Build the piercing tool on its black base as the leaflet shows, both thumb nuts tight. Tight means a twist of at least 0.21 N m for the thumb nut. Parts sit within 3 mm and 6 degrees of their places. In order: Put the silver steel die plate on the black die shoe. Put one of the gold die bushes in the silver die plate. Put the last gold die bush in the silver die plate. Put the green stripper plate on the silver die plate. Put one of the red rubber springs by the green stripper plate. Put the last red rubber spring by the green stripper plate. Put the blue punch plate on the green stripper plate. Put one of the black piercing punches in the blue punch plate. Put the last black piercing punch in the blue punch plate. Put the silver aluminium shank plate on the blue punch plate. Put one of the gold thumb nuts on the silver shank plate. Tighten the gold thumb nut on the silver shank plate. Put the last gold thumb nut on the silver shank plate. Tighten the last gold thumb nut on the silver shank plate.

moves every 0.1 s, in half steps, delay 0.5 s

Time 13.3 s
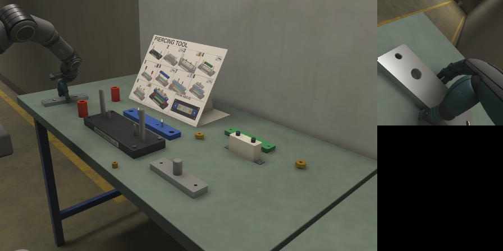C523 R368622595500600500439500579060t513503604i520577606m505575605e375534510

Rm501500500
Ri500496500m500501500
Ri500496500
Ri500496500
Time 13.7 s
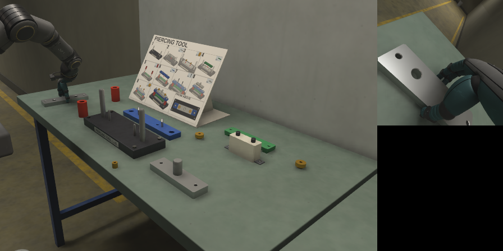C523 R368622595500600500439500579052t513507605i520573606m505569605e375534510

Rt500505500i500499499m500497499
Rt500514499i500495499m500493498
Rt501523497i499490499m500489498
R501490498t501525496i499488499m500488498
R501476498501502503500t502526495i499486498m500486497
R511458490501506503500
R525438475502514501500
R545426453500524500500
R562414433500530500500
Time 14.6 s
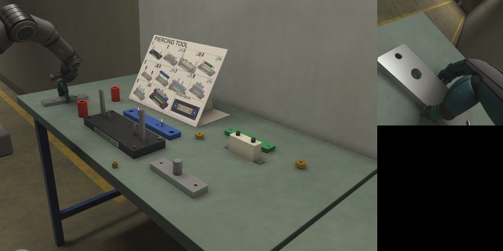C523 R368622595500600500439500579047t513508604i520568605m505568605e375534510

R576412418500534500500
R586412410500536500500
R588418406498536499500
R589420404497538501500
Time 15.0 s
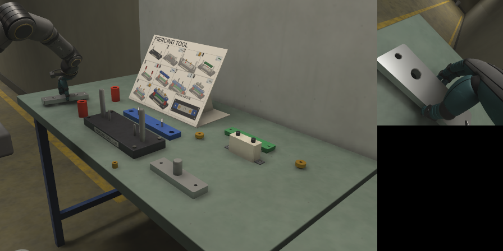C523 R370618594499600500441499581046t513509605i520568605m506568605e374532508

R589420404499536502500
R591420405499536502500
R591420405500536500500
R591420405500536500500
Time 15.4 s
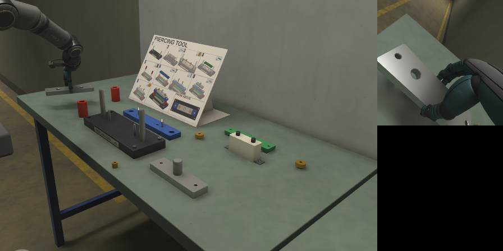C523 R381605583500600501457499590046t513509605i520568605m506568605e368523496

R591422405500538500500
R589422404500538500500
R589422404498538499500
R588420406498536499500
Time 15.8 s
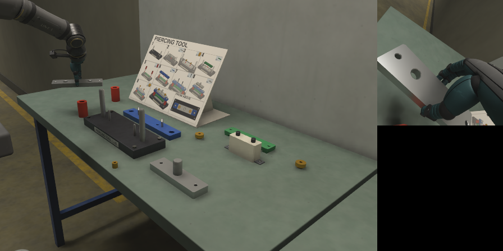C523 R395593567499600501476499597046t513509605i520568605m506568605e359516487

R591422405497536501500
R591422405499536502500
R591424405500536500500
R589426404500536500500
